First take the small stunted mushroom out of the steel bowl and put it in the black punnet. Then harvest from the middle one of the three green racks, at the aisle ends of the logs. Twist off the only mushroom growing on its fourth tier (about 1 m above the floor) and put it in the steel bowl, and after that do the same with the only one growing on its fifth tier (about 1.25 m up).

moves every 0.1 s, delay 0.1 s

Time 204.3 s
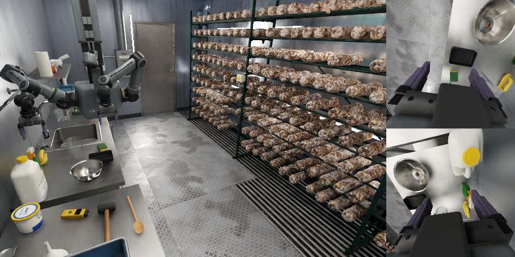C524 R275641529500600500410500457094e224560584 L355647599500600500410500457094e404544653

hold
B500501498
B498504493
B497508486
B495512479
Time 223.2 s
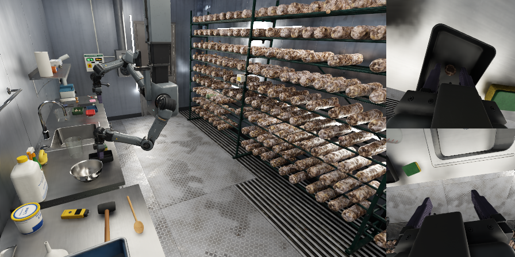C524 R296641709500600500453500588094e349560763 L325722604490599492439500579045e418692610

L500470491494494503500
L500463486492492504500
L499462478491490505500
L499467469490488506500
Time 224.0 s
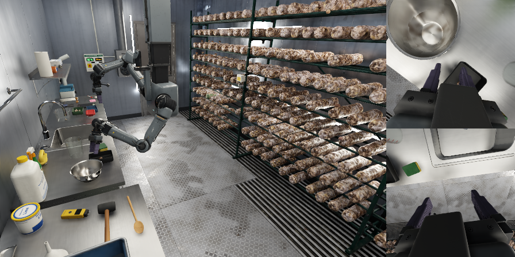C524 R296641709500600500453500588094e349560763 L325698578483590460417509555045e416684585

L503491443488487506500
L505491443488488507500
L507490444489488506500
L510490445489488506500
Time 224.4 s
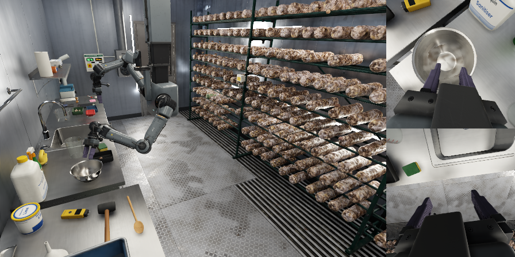C524 R297641709500600500453500588094e349560763 L327693553485580442407509536045e421677569

L512490446489488506500
L515491446489488506500
L516491447489489506500
L518491448489489506500
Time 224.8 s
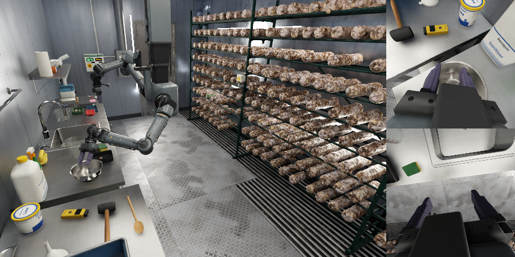C524 R296641709500600500453500588094e349560763 L334689529490567427402505518045e427668557

L518491453490489506500
L517493460492491504500
L513494471494494503500
L509496481496496502500
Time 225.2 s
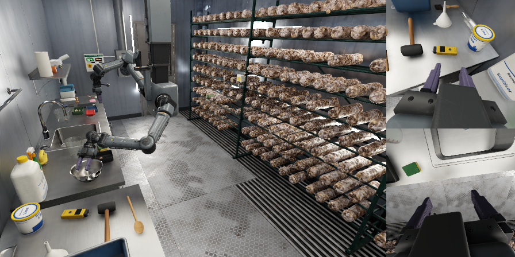C524 R296641709500600500453500588094e349560763 L341686511497557418400499504045e433662549

L505498489498497502500
hold
hold
hold
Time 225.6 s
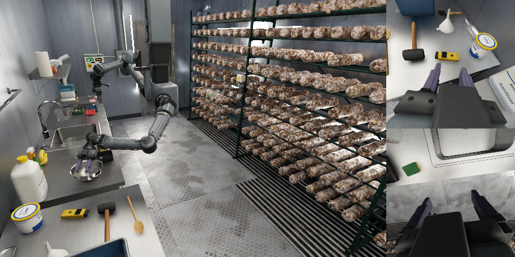C524 R296641709500600500453500588094e349560763 L343685508498555417400498501045e434660548

hold
hold
L499500501
hold
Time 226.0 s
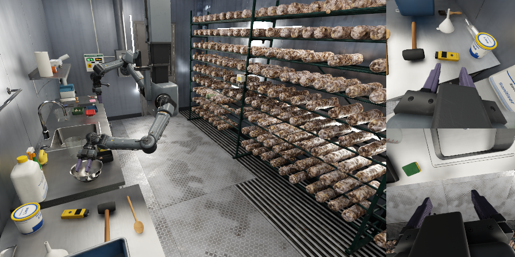C524 R296641709500600500453500588094e349560763 L343685508498555417400498501045e434660548

hold
hold
B500501501
B499504505
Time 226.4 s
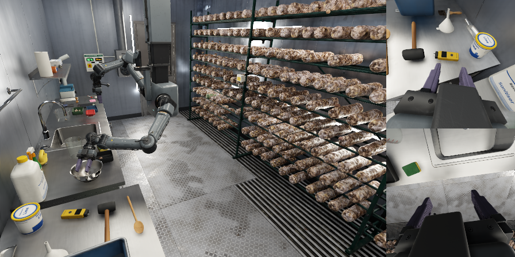C524 R296641709500600500452500588094e349560762 L343685508498555417400498501045e434660548

B497508512
B496513518
B495517524
B494521529
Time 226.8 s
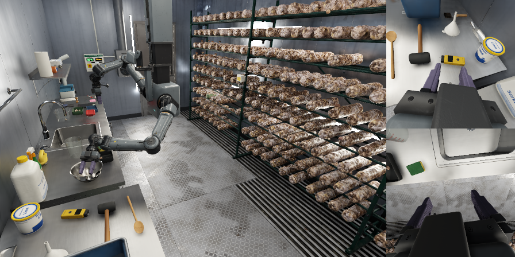C524 R299641698500600500448500585094e348560754 L355685500502555417400498496045e444660544

B492526535
B490530540
B489533545
B488536550
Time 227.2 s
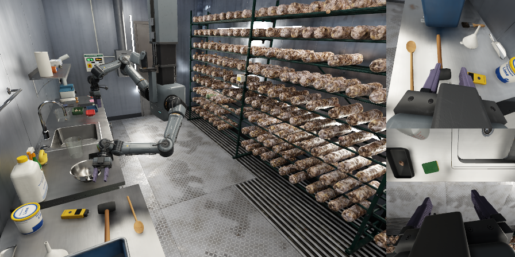C524 R307641672500600500438500578094e349560733 L387685482512555418401498484045e470660537

B487539555
B485543559
B484546563
B483548567
